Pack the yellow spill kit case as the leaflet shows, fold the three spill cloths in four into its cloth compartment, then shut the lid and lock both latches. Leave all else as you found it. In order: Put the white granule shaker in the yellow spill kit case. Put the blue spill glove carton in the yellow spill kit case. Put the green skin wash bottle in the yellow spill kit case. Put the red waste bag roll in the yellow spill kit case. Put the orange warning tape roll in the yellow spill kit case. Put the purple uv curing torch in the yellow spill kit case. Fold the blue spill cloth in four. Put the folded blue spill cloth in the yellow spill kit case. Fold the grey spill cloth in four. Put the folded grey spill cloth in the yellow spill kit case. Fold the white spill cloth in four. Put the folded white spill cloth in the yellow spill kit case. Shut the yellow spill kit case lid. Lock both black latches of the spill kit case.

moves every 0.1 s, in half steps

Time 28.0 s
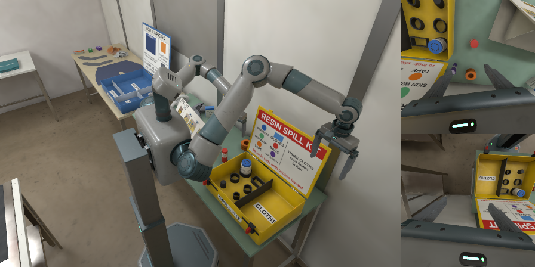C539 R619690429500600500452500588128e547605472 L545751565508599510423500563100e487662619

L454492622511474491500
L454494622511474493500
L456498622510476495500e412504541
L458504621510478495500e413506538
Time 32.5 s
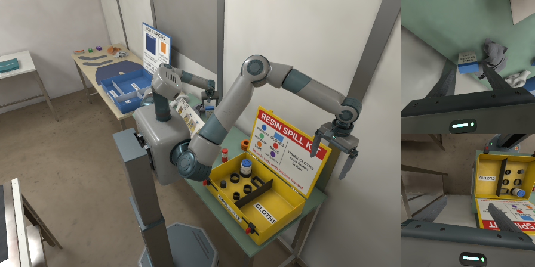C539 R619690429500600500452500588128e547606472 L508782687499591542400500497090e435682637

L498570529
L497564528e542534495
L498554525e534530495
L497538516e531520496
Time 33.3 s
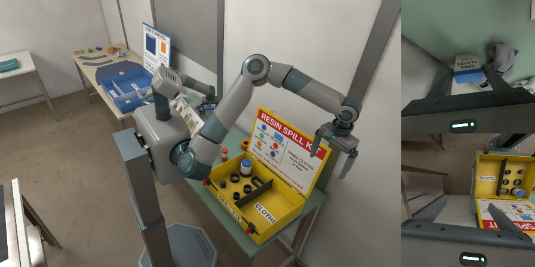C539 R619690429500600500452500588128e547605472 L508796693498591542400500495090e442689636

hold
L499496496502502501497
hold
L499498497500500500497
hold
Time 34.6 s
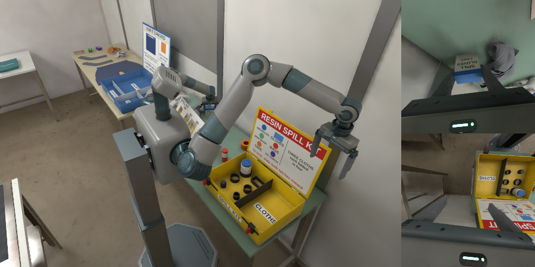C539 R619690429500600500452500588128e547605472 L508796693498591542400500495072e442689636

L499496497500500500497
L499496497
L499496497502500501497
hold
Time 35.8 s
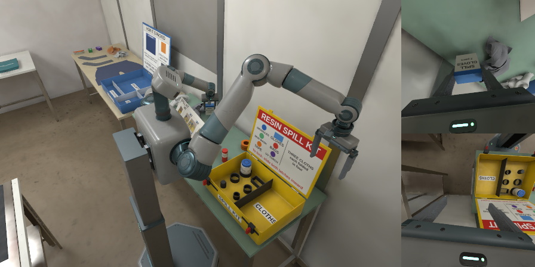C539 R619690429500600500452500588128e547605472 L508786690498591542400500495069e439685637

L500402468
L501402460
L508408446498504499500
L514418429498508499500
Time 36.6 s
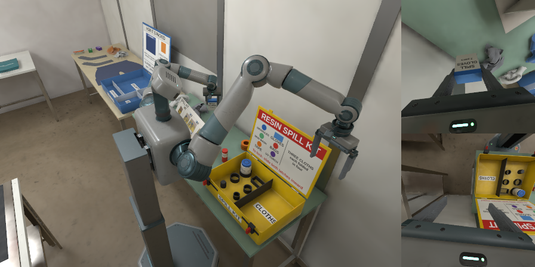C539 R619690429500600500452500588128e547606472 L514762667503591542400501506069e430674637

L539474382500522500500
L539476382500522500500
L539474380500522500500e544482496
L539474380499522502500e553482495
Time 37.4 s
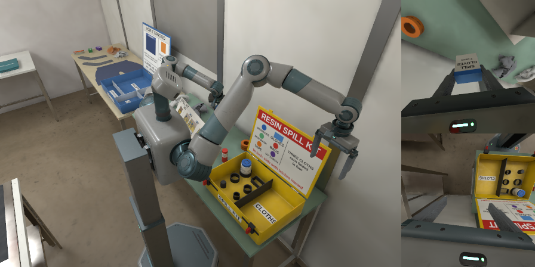C539 R619690429500600500452500588128e547605472 L527755629514590540405501530069e443668636

L539474380499522502500
L539474380500522500500
L539476380500522500500e582478478
L539476380500522500500e586476473
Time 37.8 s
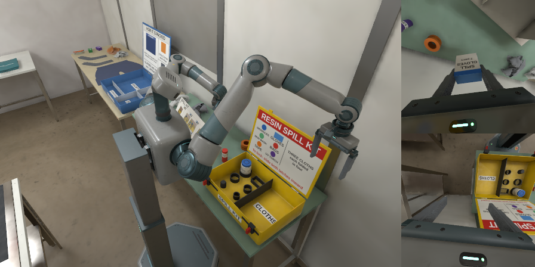C539 R619690429500600500452500588128e547605472 L534751610518590539409500542069e455666633

L537478380500522500500e590476467
L537482380498520499500e591484464
L537486380498520499500e595484457
L538492378498520499500e599488452
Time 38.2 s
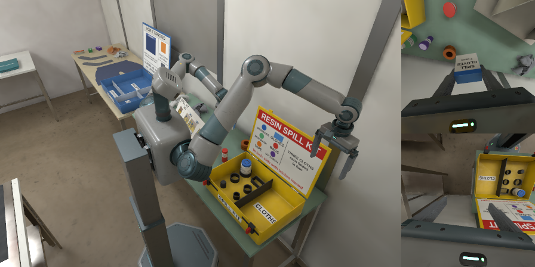C539 R619690429500600500452500588128e547606472 L541749590523590536415500552069e470662628

L538496378500520500500e600494450
L538498378500520500500e599500445
L538500378500520500500e599502439
L538500378500520500500e597500434
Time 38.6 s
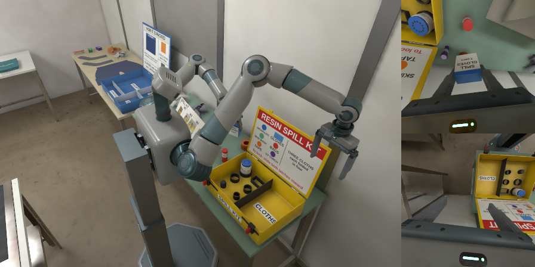C539 R619690429500600500452500588128e547605472 L548749571526590534421500562069e487661619

L536500379500520500500e595502427
L536500379498520499500e590504423
L536500379498518499500e583504425
L537500380498518499500e581506420
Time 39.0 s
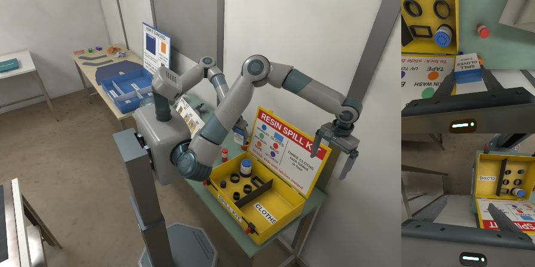C539 R619690429500600500452500588128e547605472 L554749551530590530428500570069e502660606

L537502380500520500500e577506417
L541502381500520500500
L545510382500518500500
L550514386498516499500
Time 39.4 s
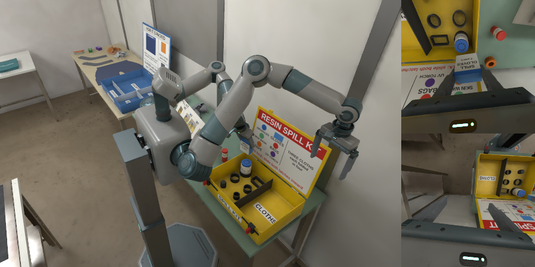C539 R619690429500600500452500588128e547605472 L561750532532591528436500577069e515661592

L556522392498514499500
L561528398499512497500
L563538403501510498500
L560546411501508498500
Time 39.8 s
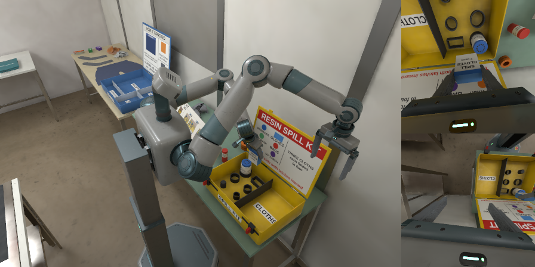C539 R619690428500600500452500588128e547605472 L572755515534591525441500581069e525666577

L548560428498506499500
L534570450
L517578474499504497500
L506582489
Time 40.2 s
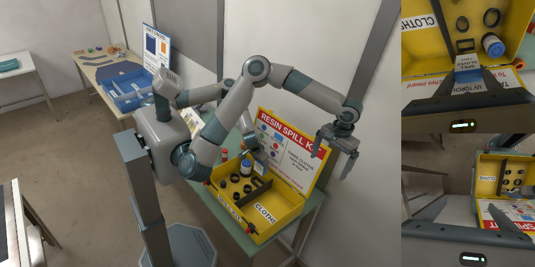C539 R619690428500600500452500588128e547605472 L578767506535591524443500582069e530675566

L501578498
L498570499
L497550501
L496534501
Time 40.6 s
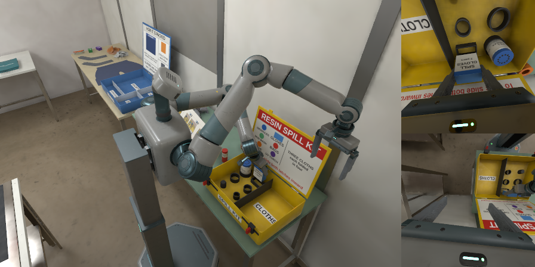C539 R619690428500600500452500588128e547605472 L578778506535590524444500583069e531684564

L496516501
L496506501
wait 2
L497498501
hold
L497498503
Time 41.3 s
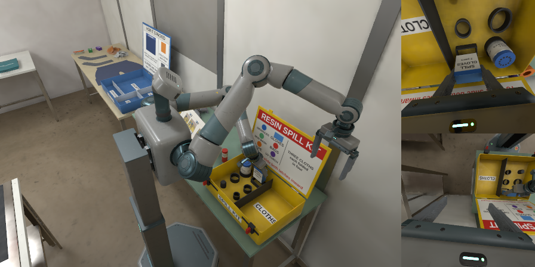C539 R619690428500600500452500588128e547605472 L578780506536590524444500583069e531685564

L496498505
hold
hold
hold
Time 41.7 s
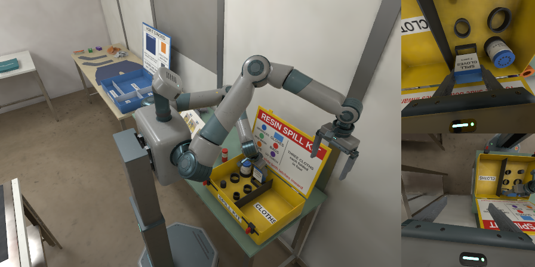C539 R619690428500600500452500588128e547605472 L578780507536590524444500583069e531685565

hold
L496502501
L496504501
L494512500499500502500
L494516500
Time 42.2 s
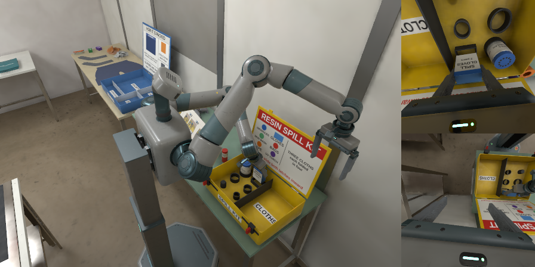C539 R619690428500600500452500588128e547605472 L578781507535591524444500583069e531686565

L492520499499502502500
L494522500
L494524500
L496524501
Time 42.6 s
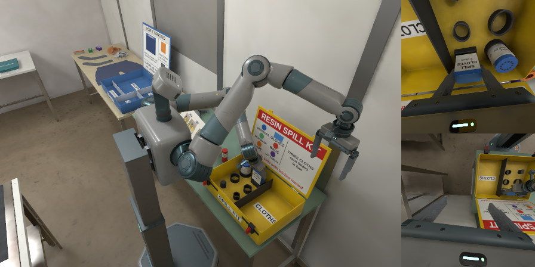C539 R619690428500600500452500588128e547605472 L577785506535591523444500583069e531688564

L496524501
L497524501
L497528501
L497532501
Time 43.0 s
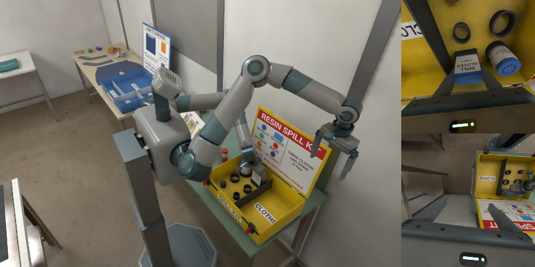C539 R619690428500600500452500588128e547605472 L577789506535591524444500583070e531691564

L497532501
L497530501
L497526501
L497520501
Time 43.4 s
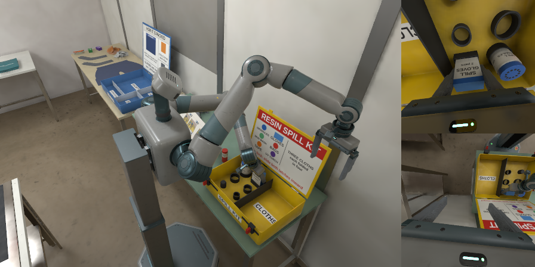C539 R619690428500600500452500588128e547606472 L577793506535591524444499583070e531694563

hold
hold
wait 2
L497500501
L497494501
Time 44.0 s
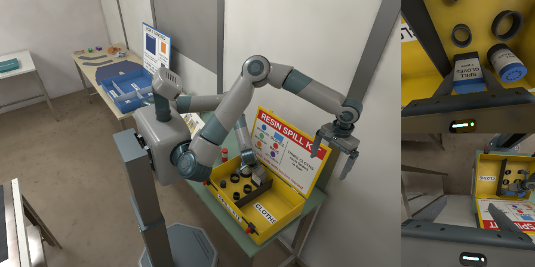C539 R619690428500600500452500588128e547606472 L577794506535591524444499583070e531695563

L498492499
L499492497
L497496497
L497502497
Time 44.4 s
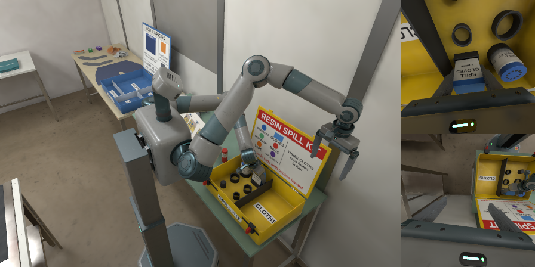C539 R619690429500600500452500588128e547605472 L577793506535591523444500583069e531694563

L496508499
L497512501
L497516501
L497520501
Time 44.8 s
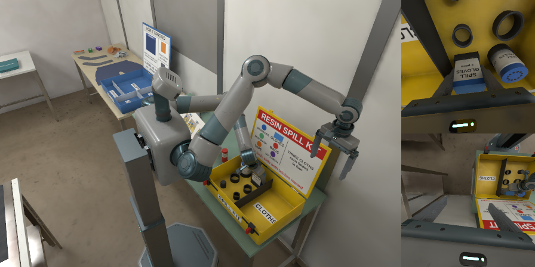C539 R619690428500600500452500588128e547605472 L577794506535591523444500583070e531695563

L497518501
hold
hold
L496504501
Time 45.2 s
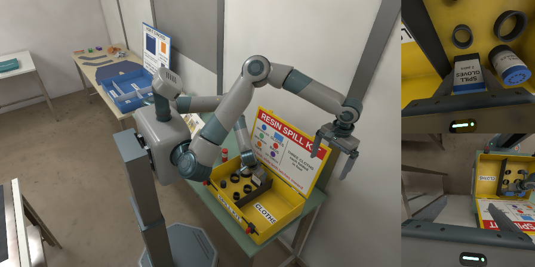C539 R619690428500600500452500588128e547606472 L577796506535591523444500583070e531696562

hold
hold
L496502501501500498500
L496500501503500497500
L497498501504498495500
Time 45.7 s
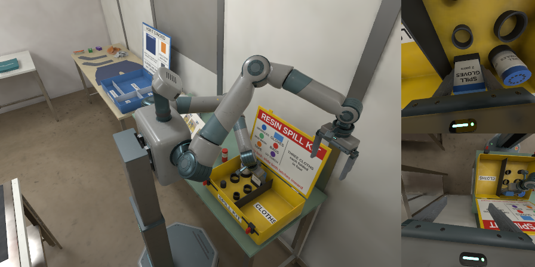C539 R619690428500600500452500588128e547605472 L577796506536590524444500583070e531697562

L497496501505498493500
L497494501505498491500
L497492501506498489500
L497492503505498491500
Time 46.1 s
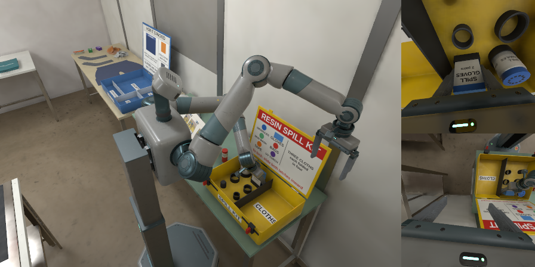C539 R619690428500600500452500588128e547605472 L577796506539588527443500583069e531697560

L497494503505498493500
hold
L497496501503500499500
hold
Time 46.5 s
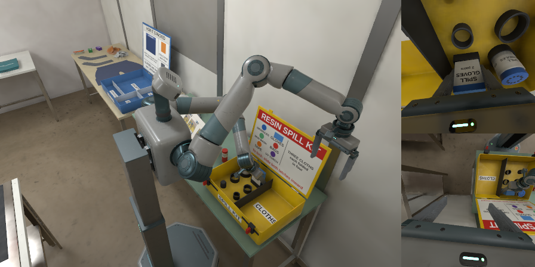C539 R619690428500600500452500588128e547605472 L577795506541586529443500582069e532697559

hold
hold
L500498500
L499498502500502500500
L499500502
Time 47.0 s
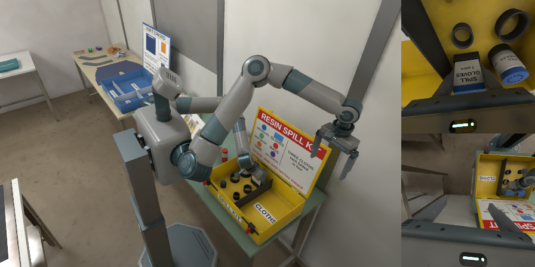C539 R619690428500600500452500588128e547605472 L578795506541586529443500582069e532696559

L499502502
L497504501
L497506501
L497506501
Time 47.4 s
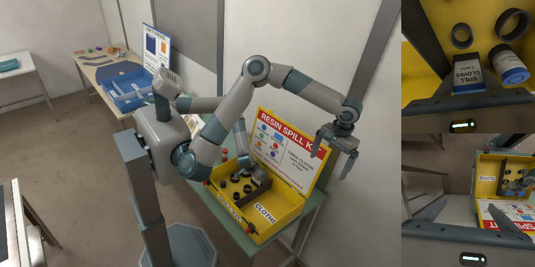C539 R619690428500600500452500588128e547605472 L578796506541586529444499583069e532697559

L498506499
L498504499
L496504499
hold
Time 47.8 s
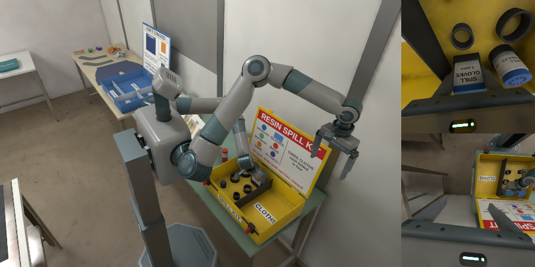C539 R619690428500600500452500588128e547605472 L578797506541586529444499583069e532698559

L496500501
hold
hold
L497498501501500498507
hold
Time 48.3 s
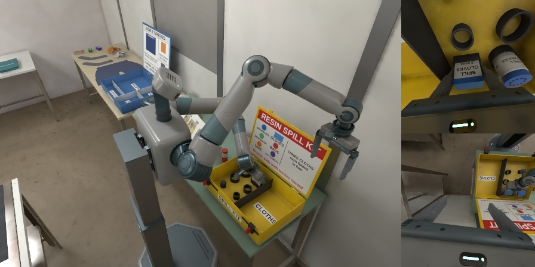C539 R619690428500600500452500588128e547605472 L578797506542586529444500583076e531698559

hold
hold
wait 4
L496490501
L494482500
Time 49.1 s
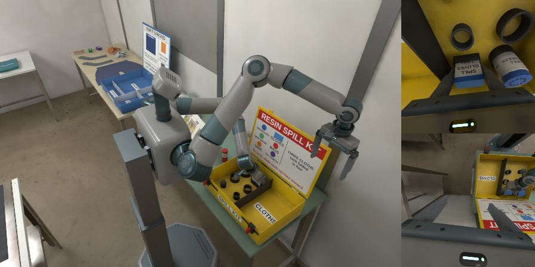C539 R619690428500600500452500588128e547605472 L578797506542586529444500583076e532698559

L491464497
L487448495
L486430493
L484420492
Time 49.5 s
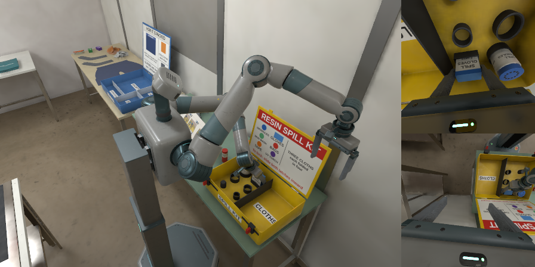C539 R619690428500600500452500588128e547605472 L576790506542586529444500583076e532693560

L479414495
L477410498499500502500
L468406508495496507500
L460404518492492512500
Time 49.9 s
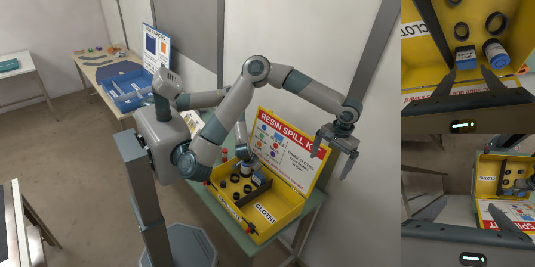C539 R619690428500600500452500588128e547605472 L573776505541587528444500583076e532683562

L451402532485488518500
L444406546482484521497
L445420561480480523500
L447438575478474520500
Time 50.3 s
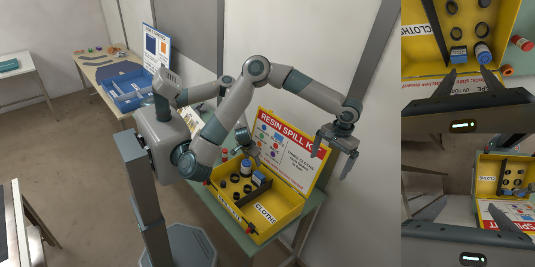C539 R619690428500600500452500588128e547605472 L565761511530593523437501578073e527673575

L455460586477470517500
L460476592477466517500e432494612
L464486598478464516500
L463490600478464516500
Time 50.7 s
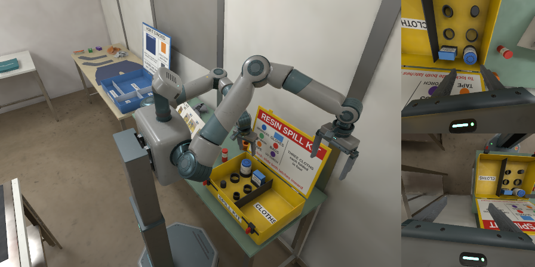C539 R619690429500600500452500588128e547606472 L558755526517598514424504565073e516671593

L463492600478464514500
L465492600478464514500
L466492598478464514500
L468490599478464514500
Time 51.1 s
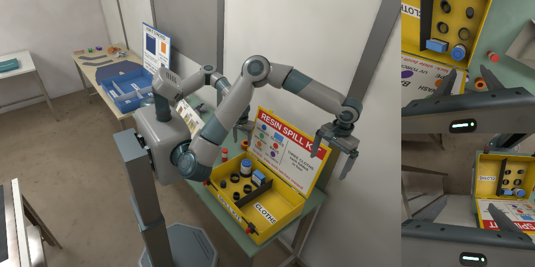C539 R619690429500600500452500588128e547606472 L553754542507600504412504547073e502673609

L469490597478464514500
L471490596478464514500
L482492589476464513500e422516554
L498494580476464513500e440514539
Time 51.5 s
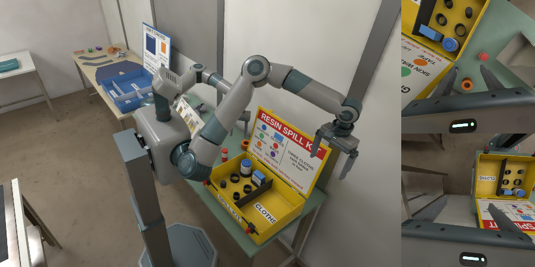C539 R619690429500600500452500588128e547606472 L549753558500600492404502528073e487676621

L521498562476464509500
L541500546473464503500
L563502532473466499500
L576504524473466499500
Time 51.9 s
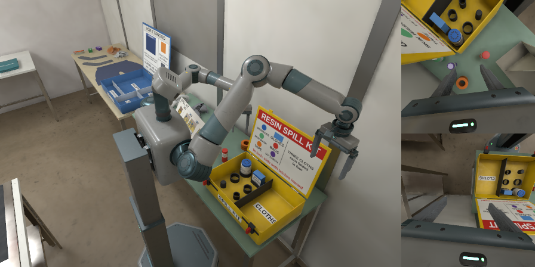C539 R619690429500600500452500588128e547606472 L554753567499597477400501508073e480680625

L584506521473466499500
L587506517473466499500
L586506515472464497500
L585510510473466497500
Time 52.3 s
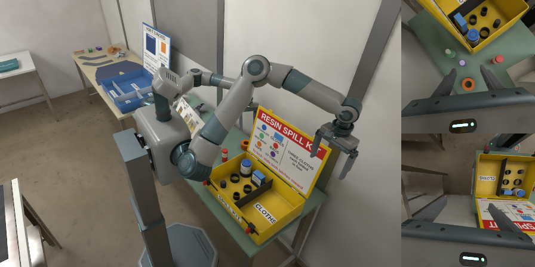C539 R619690429500600500452500588128e547606472 L568754571505592462401501488073e483686623

L577516503476468496500
L568526492482474498500
L556536479488484498500
L545544469
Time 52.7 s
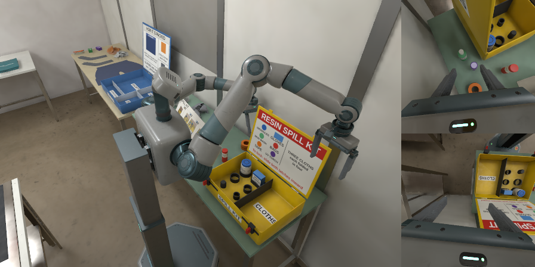C539 R619690429500600500452500588128e547605472 L580758571513587452404499473073e488692619

L535548461
L528552457
L523552453e535528468
L522552455e533528467
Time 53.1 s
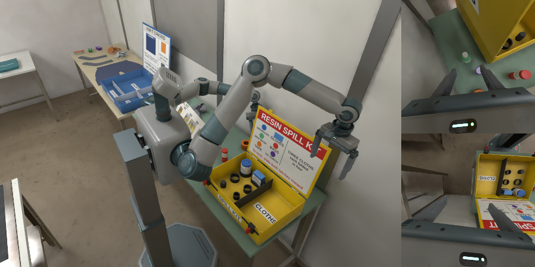C539 R619690429500600500452500588128e547605472 L586767564513586452404499472073e494697615

L519548458e532522469
L518542462e529522470
L512532470e521522476
L509520480e517518481
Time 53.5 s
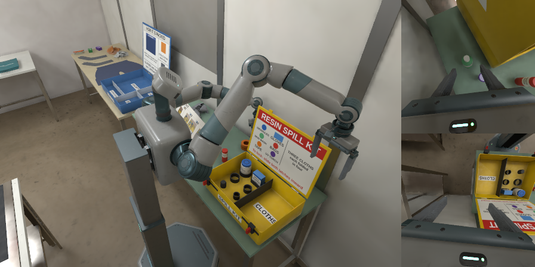C539 R619690429500600500452500588128e547605472 L589774558514586452404499472073e498701610

Le508512488
L499504496
hold
hold
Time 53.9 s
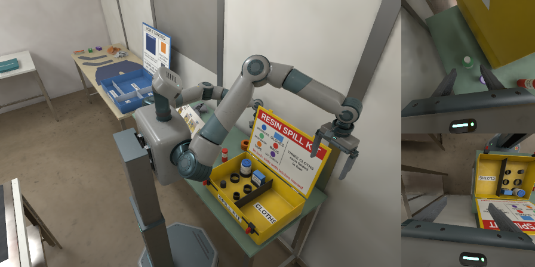C539 R619690429500600500452500588128e547605472 L590776557514587452404499472073e499702609

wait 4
L497496497
hold
hold
hold
L499502497
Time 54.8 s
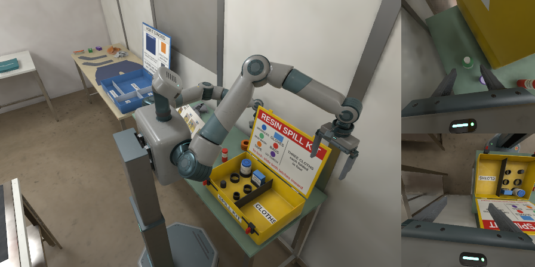C539 R619690429500600500452500588128e547605472 L590776556514587452404499472073e499702609

L500508494
L500520487
L503530480
L505540474
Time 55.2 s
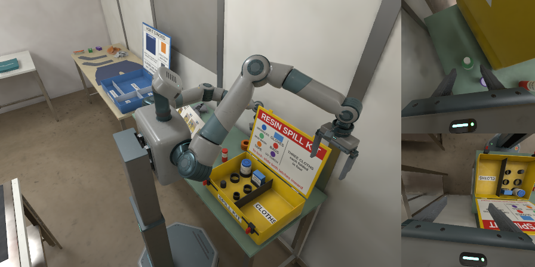C539 R619690429500600500452500588128e547605472 L590779554514586452404499472073e500703608

L508546471
L507552468
L507554468
L507554467501498498500
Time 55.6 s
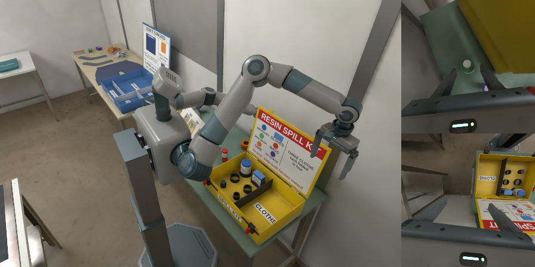C539 R619690429500600500452500588128e547605472 L592788549513586452404499472073e502708604

L507552468
L506548470
L507542475
L505530480
